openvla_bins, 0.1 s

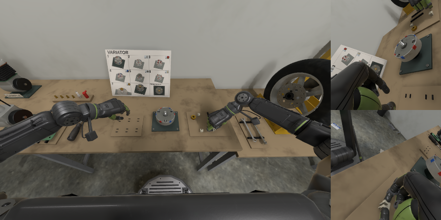R 267 111 623, 0 62 78, -94 26 -21, 2, tips 18 33 106, 19 58 108, 6 43 68, -10 40 61, -21 40 55. L -202 29 544, 8 35 93, -80 59 -16, 8, tips 15 -31 124, 15 -63 125, 6 -44 74, -10 -40 66, -21 -39 60. Base. Head -1 51. Camera 1353, 0 -62 -78

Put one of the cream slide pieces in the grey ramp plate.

123 121 120 128 129 129 0 128 128 128 128 128 128 128 128 127 128 128 127 128 128 128 128 128 128 128 128 128 21 128 128 128 128 128 128 128 128 128 128 128 128 128 128 128 128 128 128 128 128
